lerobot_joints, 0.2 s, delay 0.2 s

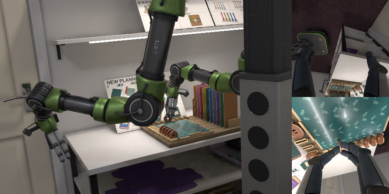R joints -4 5 97 -5 -65 -145, 565 -160 880, 2 28 -96, -91 41 10, 0, tips 0 -8 144, 12 8 146, -12 8 146. L joints 38 9 94 34 -79 143, 493 441 893, -2 -21 -98, 100 -7 0, 126, tips 0 75 145, 12 -74 147, -12 -74 147. Torso joints 696. Base. Camera -581 830 1295, 78 -59 -21, -61 -79 -8
{"right_j1.pos": -3.6, "right_j2.pos": 5.3, "right_j3.pos": 96.5, "right_j4.pos": -5.2, "right_j5.pos": -65.3, "right_j6.pos": -145.4, "right_grip.pos": 0, "right_thumb_x.pos": 0.0, "right_thumb_y.pos": -7.7, "right_thumb_z.pos": 143.7, "right_index_x.pos": 11.5, "right_index_y.pos": 7.8, "right_index_z.pos": 146.3, "right_middle_x.pos": -11.5, "right_middle_y.pos": 7.7, "right_middle_z.pos": 146.4, "left_j1.pos": 38.1, "left_j2.pos": 8.9, "left_j3.pos": 93.9, "left_j4.pos": 33.9, "left_j5.pos": -78.7, "left_j6.pos": 142.7, "left_grip.pos": 100, "left_thumb_x.pos": 0.0, "left_thumb_y.pos": 75.4, "left_thumb_z.pos": 145.1, "left_index_x.pos": 11.5, "left_index_y.pos": -74.1, "left_index_z.pos": 146.5, "left_middle_x.pos": -11.5, "left_middle_y.pos": -74.1, "left_middle_z.pos": 146.5, "t1.pos": 696.4, "forward.pos": 0.0, "left.pos": 0.0, "turn_left.pos": 0.0}

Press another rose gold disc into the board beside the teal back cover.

{"right_j1.pos": -3.4, "right_j2.pos": 4.1, "right_j3.pos": 95.4, "right_j4.pos": 2.6, "right_j5.pos": -62.8, "right_j6.pos": -158.1, "right_grip.pos": 0, "right_thumb_x.pos": 0.0, "right_thumb_y.pos": 18.1, "right_thumb_z.pos": 127.9, "right_index_x.pos": 11.5, "right_index_y.pos": -15.2, "right_index_z.pos": 133.0, "right_middle_x.pos": -11.5, "right_middle_y.pos": -15.5, "right_middle_z.pos": 133.1, "left_j1.pos": 38.1, "left_j2.pos": 8.9, "left_j3.pos": 93.9, "left_j4.pos": 33.9, "left_j5.pos": -78.7, "left_j6.pos": 142.7, "left_grip.pos": 100, "left_thumb_x.pos": 0.0, "left_thumb_y.pos": 75.9, "left_thumb_z.pos": 145.0, "left_index_x.pos": 11.5, "left_index_y.pos": -74.1, "left_index_z.pos": 146.5, "left_middle_x.pos": -11.5, "left_middle_y.pos": -74.1, "left_middle_z.pos": 146.5, "t1.pos": 696.4, "forward.pos": -0.1, "left.pos": 0.0, "turn_left.pos": 0.0}
